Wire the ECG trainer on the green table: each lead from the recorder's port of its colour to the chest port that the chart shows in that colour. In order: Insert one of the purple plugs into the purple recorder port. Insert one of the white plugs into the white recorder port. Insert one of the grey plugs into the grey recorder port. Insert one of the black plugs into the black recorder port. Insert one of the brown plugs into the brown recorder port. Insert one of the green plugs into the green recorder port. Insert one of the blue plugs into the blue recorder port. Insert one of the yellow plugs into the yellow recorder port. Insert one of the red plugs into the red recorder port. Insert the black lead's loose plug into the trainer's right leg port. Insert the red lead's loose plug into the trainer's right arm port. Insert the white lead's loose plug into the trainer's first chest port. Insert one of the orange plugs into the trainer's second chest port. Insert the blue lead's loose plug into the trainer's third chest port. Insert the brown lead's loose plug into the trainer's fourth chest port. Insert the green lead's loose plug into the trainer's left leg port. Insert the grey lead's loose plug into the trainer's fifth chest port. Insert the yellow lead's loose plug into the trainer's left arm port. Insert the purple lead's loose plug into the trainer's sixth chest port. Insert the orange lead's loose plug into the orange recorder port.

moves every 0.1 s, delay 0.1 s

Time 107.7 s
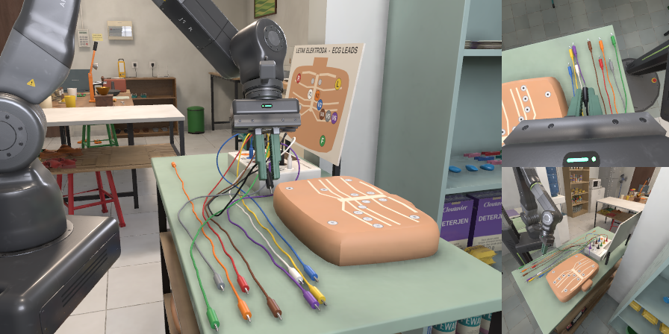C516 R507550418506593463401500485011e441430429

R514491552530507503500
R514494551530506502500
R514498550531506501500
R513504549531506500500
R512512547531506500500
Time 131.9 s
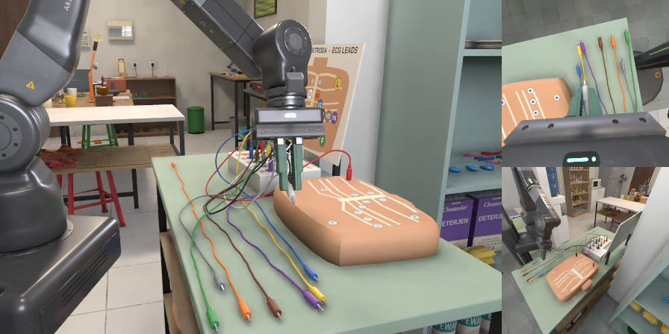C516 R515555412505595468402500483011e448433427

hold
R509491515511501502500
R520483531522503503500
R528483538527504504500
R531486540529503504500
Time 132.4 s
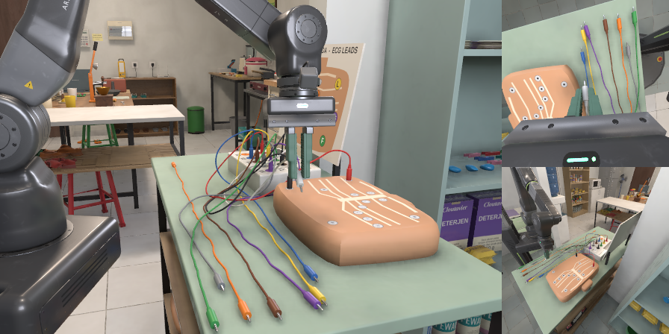C516 R521550420502599488401500486011e448433425

R534489540531503503500
R535491539531504502500
R535496538531504502500
R534501538531503502500
R533508536530503501500
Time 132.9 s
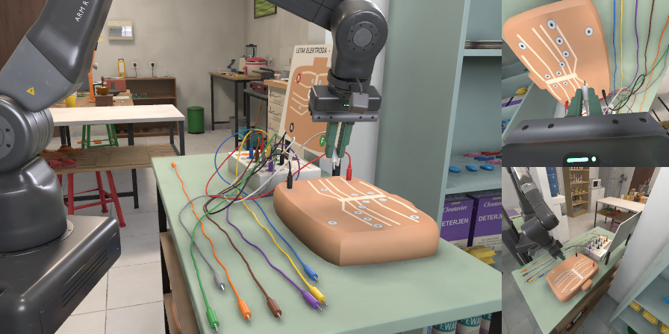C516 R539547442496590543400499492011e462440421

R531515533528504501500
R523522526519503500500
R515526518509501500500
R508525511
R503523506
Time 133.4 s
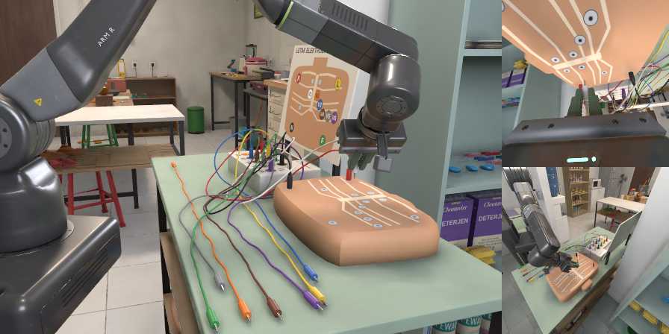C516 R552558456496571571400499496011e480455419

R500513503
R499504501
hold
hold
hold
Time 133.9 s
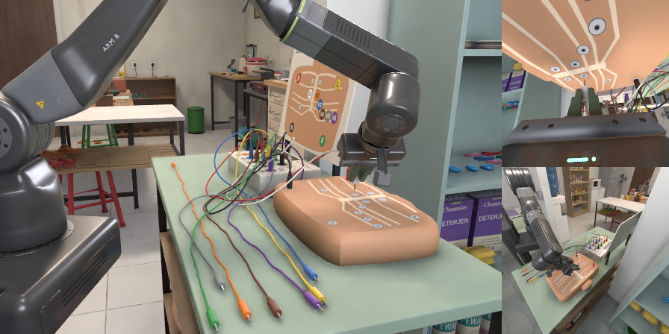C516 R553563457497571571400500496011e483459420

hold
R500503500
R501507500
R500508500
R499508500
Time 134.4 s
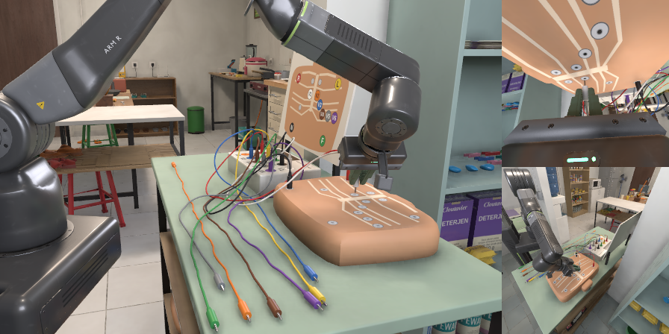C516 R553565457497571571400500496011e484460420

R499510500
R499513500
R500512500
R500510500
R500508500
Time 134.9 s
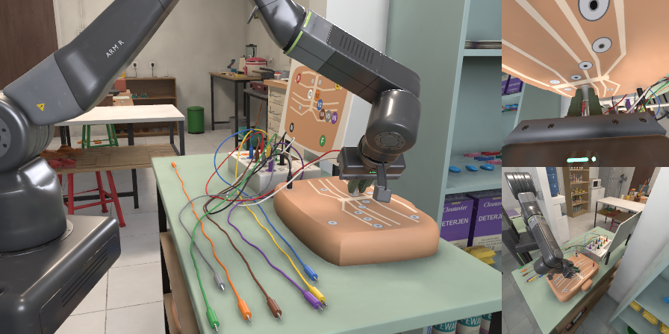C516 R553569457496570572400499495011e487463420

R500506500
R500502500
R500499500
R500498500498501499500
hold
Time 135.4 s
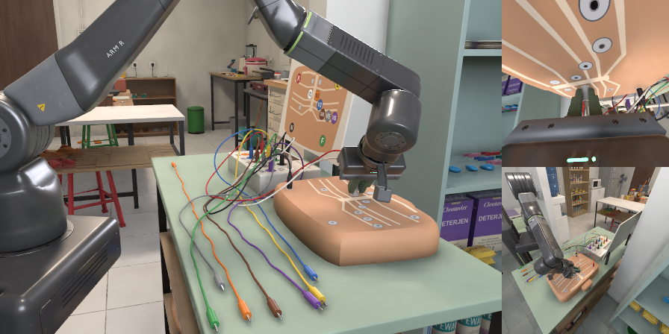C516 R553569457496570571400499495011e487463420

hold
R500498500500500500514
R500498500500500500508
hold
hold
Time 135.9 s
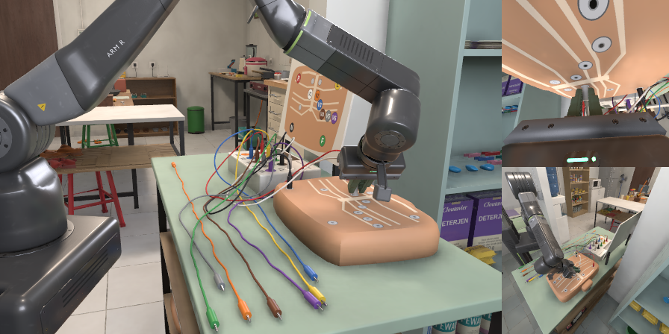C516 R553569457496570571400499496013e486463420

hold
hold
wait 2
R498490490
R497479479498500499500
R494470470492499499500
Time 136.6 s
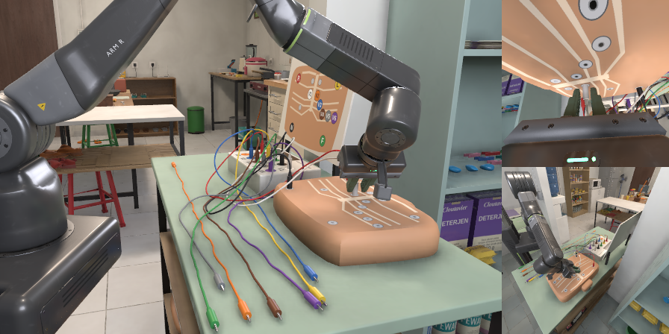C516 R553567455497571571400499496019e485461419

R488467465484498500500
R476471463476497499500
R465478462470495498495
R459487461467495498500
R456496460466495497500
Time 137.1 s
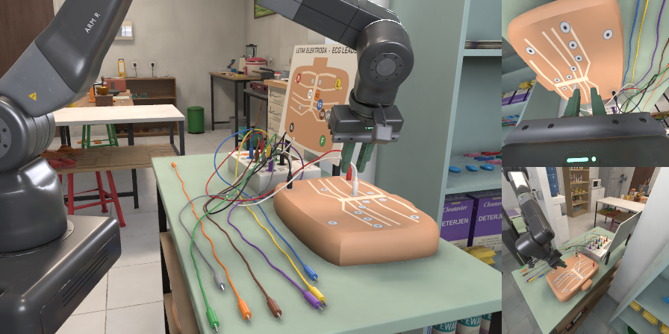C516 R543552436496590543400500491019e469445419

R455502459466495496505
R455505459466495496500
R455507459466496496500
R455508459466496495500
R456511459466495494500
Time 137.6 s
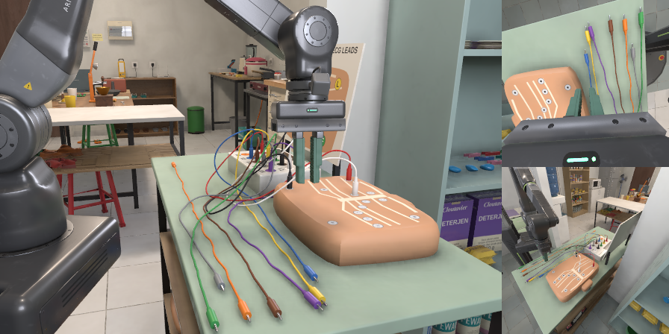C516 R520553413503598482401500483014e450433424

R458515460466495493500
R463521462468495493500
R467526465470495493500
R475530471473495493500
R485531479478496494500
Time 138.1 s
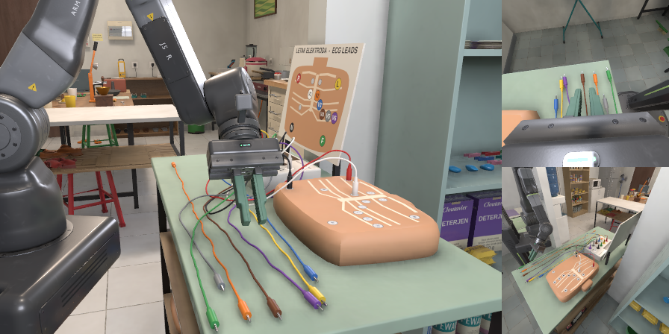C516 R499563391517569430403499475014e456438428

R493529486487497495500
R496526490494499497500
R497516494
hold
hold
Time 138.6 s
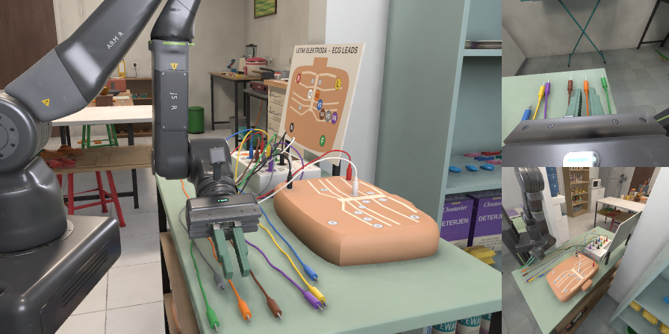C516 R495577383525550417404500471014e480457431

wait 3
R500499500
hold
hold
R502502491
R504504482
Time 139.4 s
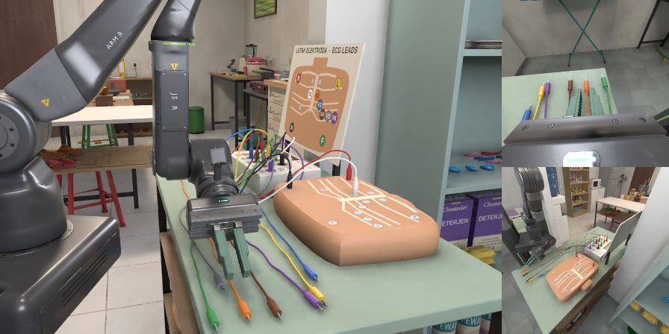C516 R495577383525550417404500471014e480457431

R504507481
R502508486
R501508491
R501508494
R500508497
